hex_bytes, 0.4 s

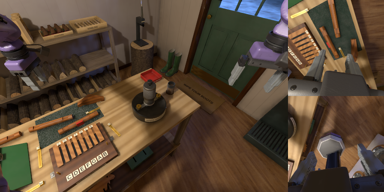R 339 281 320, 0 100 0, 95 0 -32, 94. L -431 360 415, 0 100 0, -3 0 100, 46. Base. Camera 1489, 0 73 69, 100 0 0

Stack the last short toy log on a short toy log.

7F98058008008008000007FA8047F98008008008178008009F5
